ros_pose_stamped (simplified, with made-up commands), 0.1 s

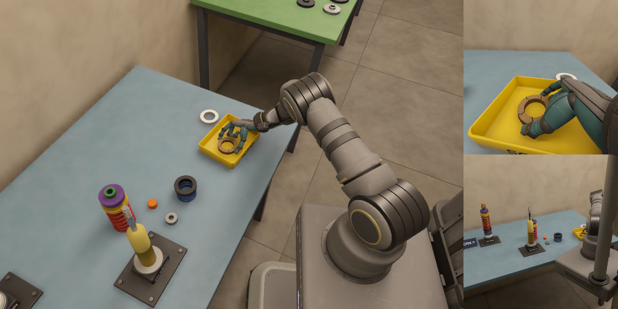R 372 -377 16, 43 53 -73, 78 -63 0, 44, tips 13 1 104, 13 77 105, 6 37 53. Base. Camera 320 298 852, 4 -60 -80, -99 -11 4
pose: {position: {x: 0.3716, y: -0.3768, z: 0.0159}, orientation: {x: -0.840, y: -0.400, z: -0.331, w: 0.160}}
gripper: {position: 0.0436}
thumb: {thumb_x: 0.0131, thumb_y: 0.0012, thumb_z: 0.1043}
index: {index_x: 0.0132, index_y: 0.0772, index_z: 0.1051}
middle: {middle_x: 0.0056, middle_y: 0.0375, middle_z: 0.0532}
base: {forward: 0.0000, left: 0.0000, turn_left: 0.000}

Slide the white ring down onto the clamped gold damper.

pose: {position: {x: 0.3717, y: -0.3767, z: 0.0176}, orientation: {x: -0.839, y: -0.400, z: -0.332, w: 0.160}}
gripper: {position: 0.0567}
thumb: {thumb_x: 0.0131, thumb_y: -0.0084, thumb_z: 0.1043}
index: {index_x: 0.0132, index_y: 0.0867, index_z: 0.1051}
middle: {middle_x: 0.0056, middle_y: 0.0365, middle_z: 0.0588}
